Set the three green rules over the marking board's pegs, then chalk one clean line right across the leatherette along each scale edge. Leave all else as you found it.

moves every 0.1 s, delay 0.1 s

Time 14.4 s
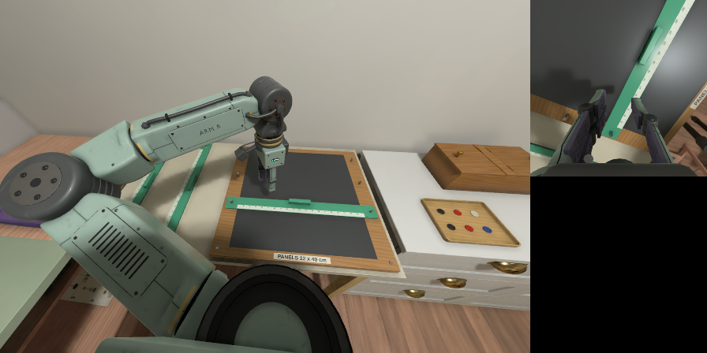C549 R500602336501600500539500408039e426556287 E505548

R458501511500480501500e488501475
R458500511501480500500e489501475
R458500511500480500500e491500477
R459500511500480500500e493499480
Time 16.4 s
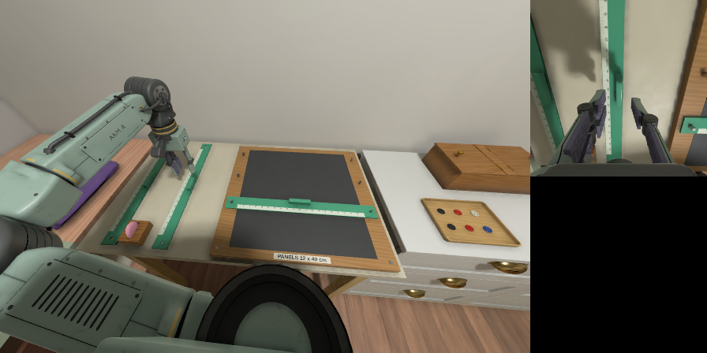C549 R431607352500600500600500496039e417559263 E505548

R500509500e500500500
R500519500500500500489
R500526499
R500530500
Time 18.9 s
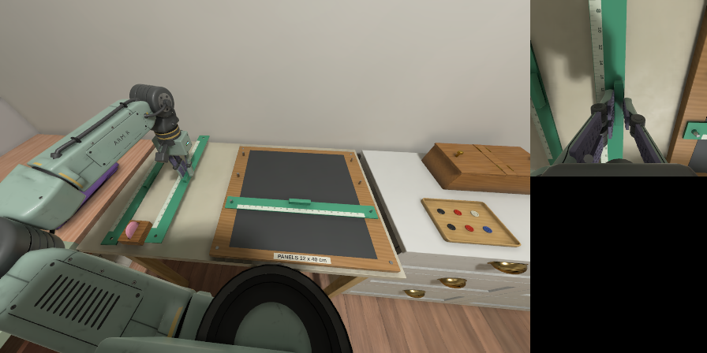C549 R432609352500600500600500497012e417559263 E505548

R542485505500481500500
R543496505500481500500
R543501506500481500500e509489517
R544501507500480500500
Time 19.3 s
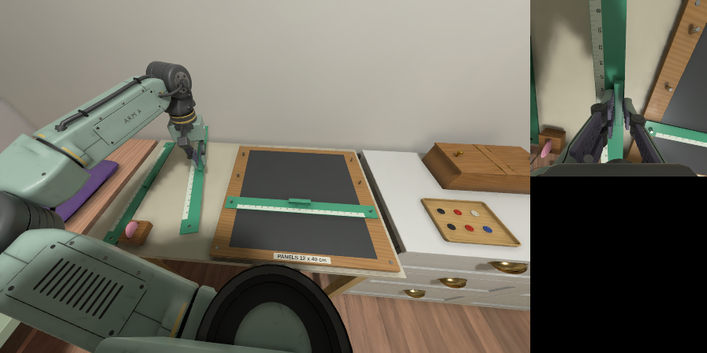C549 R448601354500600500598500522012e420552269 E505548

R544500508500480500500
R544500509500481499500
R545500510500480499500e513497527
R545500511500480500500e514502530
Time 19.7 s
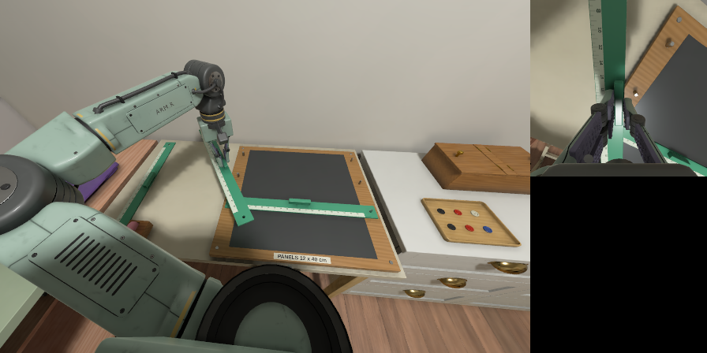C549 R466601358500600500587500549012e425548278 E505548

R544500513500481500500
R545500516500480499500
R545500518501480500500e522501533
R545500519501481500500e524506535
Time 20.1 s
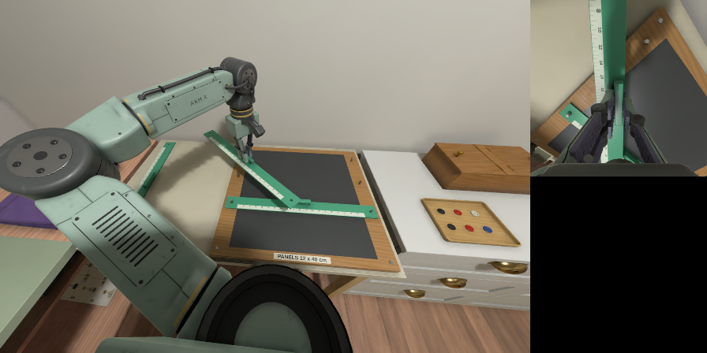C549 R485601364500600499569500572012e432547291 E505548

R546500521500481500500
R546501523500480499500
R545500524501480500500
R545500525501480500500
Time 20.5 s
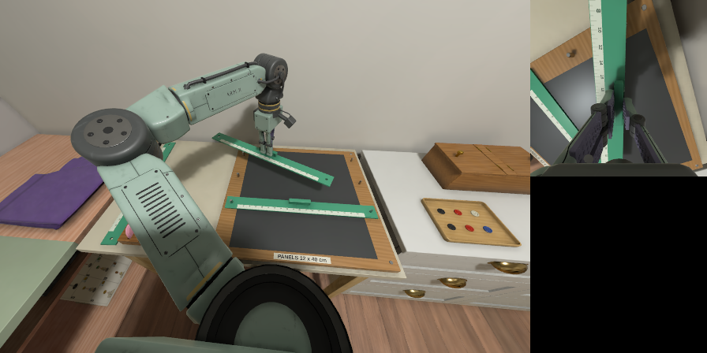C549 R504602373500600499546501589012e444548306 E505548

R546501526501480500500e541497528
R545503526501481500500e542498525
R540509523501483500500e538503522
R531516518501486500500e529508517
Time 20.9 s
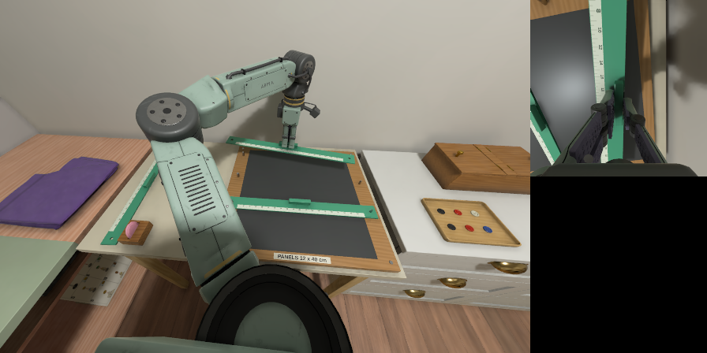C549 R523602384500600499519501598012e461547319 E505548

R518522511501492499500e514511511
R506522504e502510505
R499516500
R499507500500500500500
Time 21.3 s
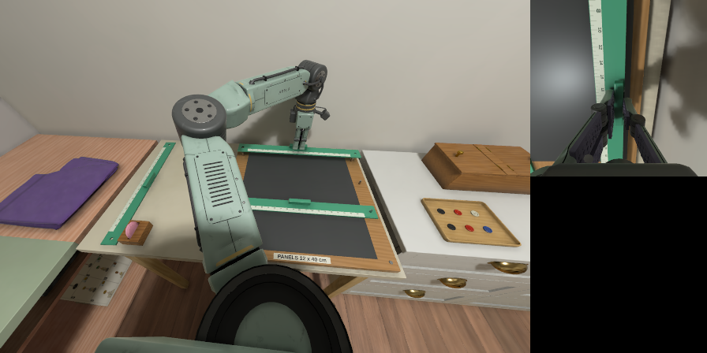C549 R531611390500600500506500600012e468551325 E505548

hold
hold
hold
R499501499
R499503498
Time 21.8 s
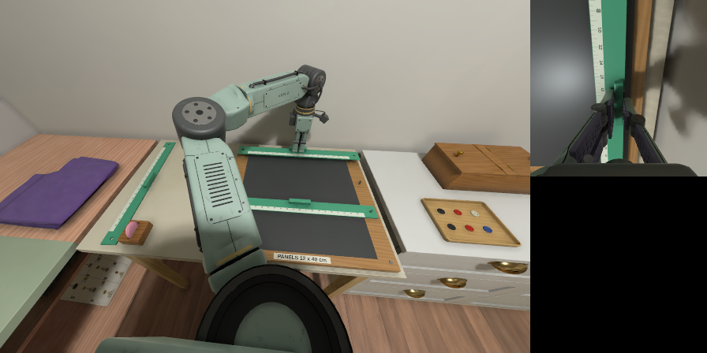C549 R531612390500600500506500600012e468552325 E505548

R499506499
R500508500
R500509500
R500509500
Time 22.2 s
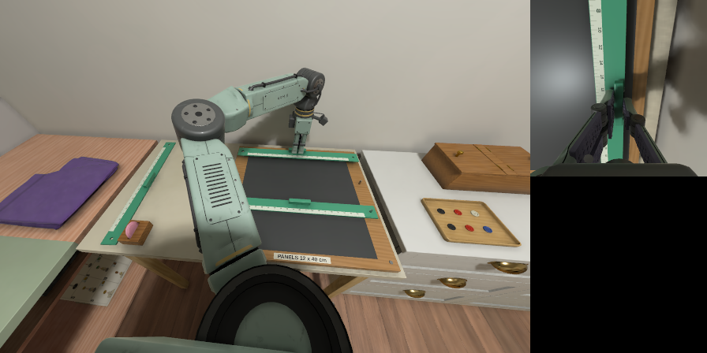C549 R531615389500600500506500600012e467553325 E505548

R500508500
R500506500
R500503500
hold
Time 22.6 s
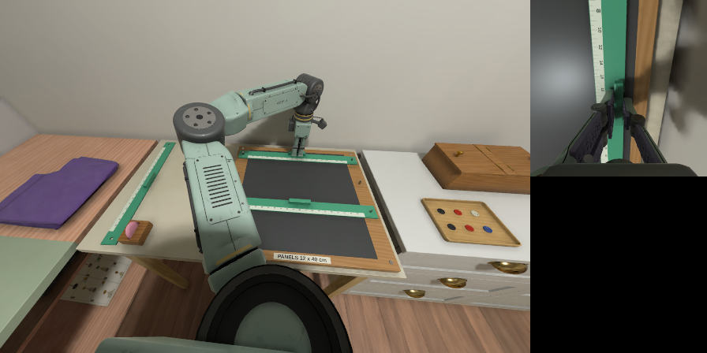C549 R531618389500600500506500600012e467555325 E505548

R500500500501500500500
hold
hold
R500501500500500500515
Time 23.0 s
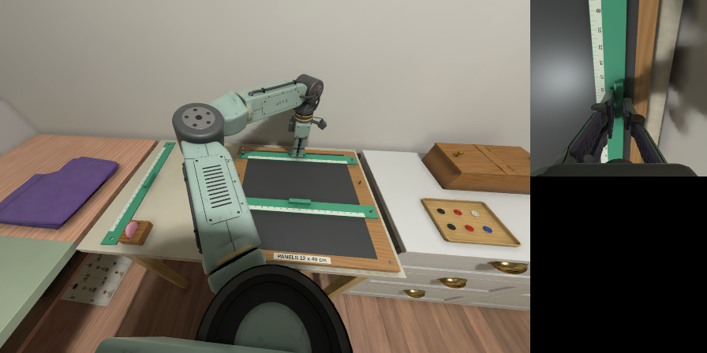C549 R531618389500600501506499600012e466555325 E505548

hold
hold
hold
hold
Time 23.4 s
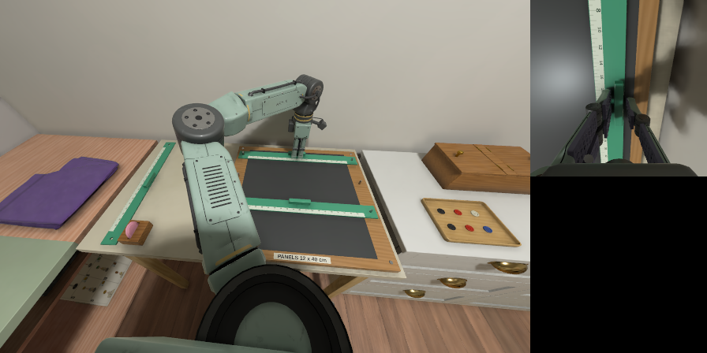C549 R531619389500600501506499600027e466555325 E505548

hold
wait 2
R500489500500500500511
R498478500e502487497
R490466498500503500500
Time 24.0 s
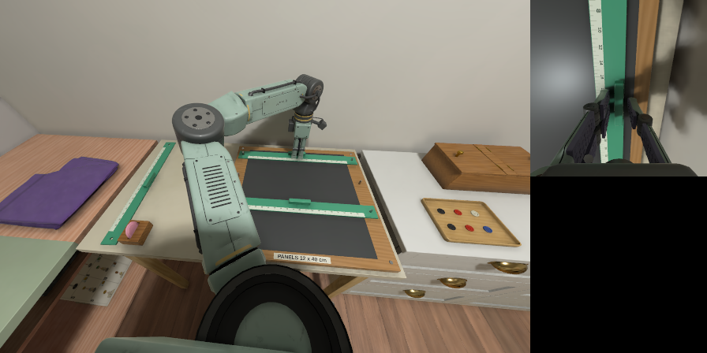C549 R531617389500600501506499600028e466555325 E505548

R479463495500506500500
R465472492500511500500
R454486489500514500500e466494479
R448496488499516500500e464498477
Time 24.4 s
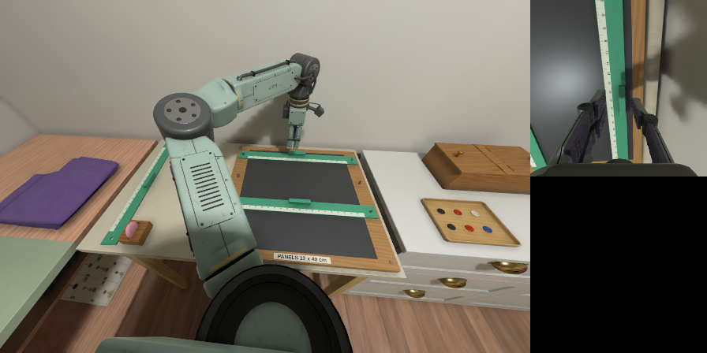C549 R523604387500600501514499599039e461549320 E505548

R447498488499516500500e465501476
R445500488499517501500e465504474
R446500488500517501500e467505474
R447501488500516500500e470506474
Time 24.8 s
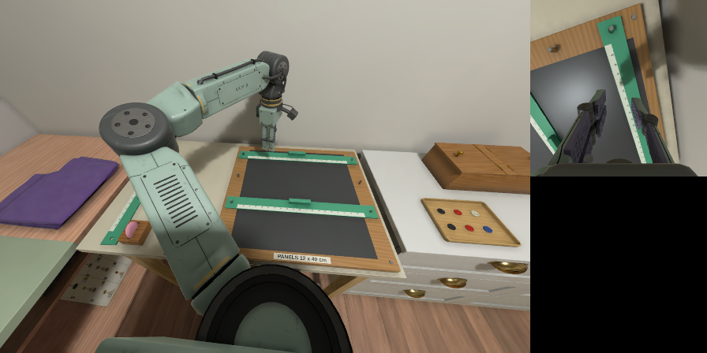C549 R500602381501600501537499593039e446549309 E505548

R446500488499516500500e472506473
R448500489499516500500e476506474
R448500489500516501500e478506475
R447500488500516501500e479507474
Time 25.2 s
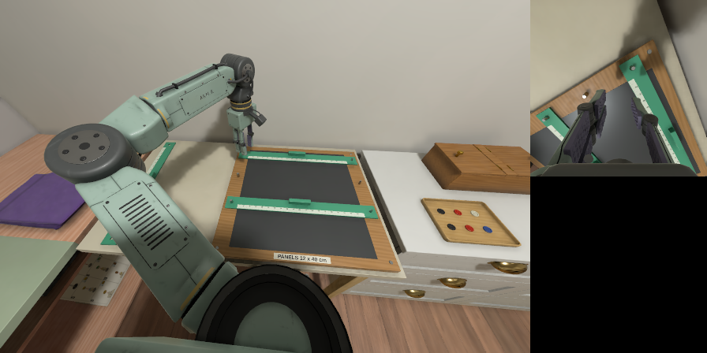C549 R478602376501600500558499581039e434551297 E505548

R448500488499516500500e482505475
R446501488499517500500
R447500488500517501500
R448500488500516501500
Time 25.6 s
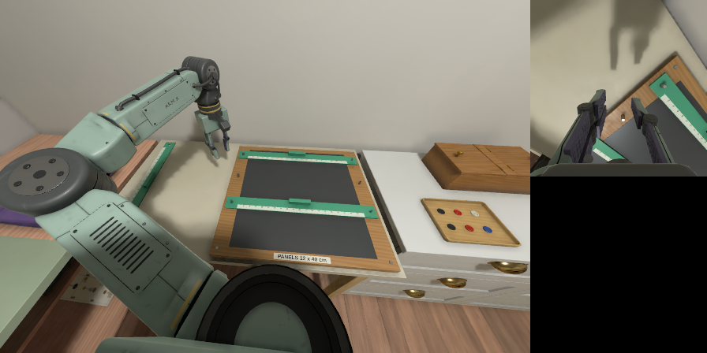C549 R456603370501600500576499565039e426554286 E505548

R447500488500516500500e489504479
R447500488500516500500e491503481
R447500488500517501500e492504483
R446500488500517501500e493505485
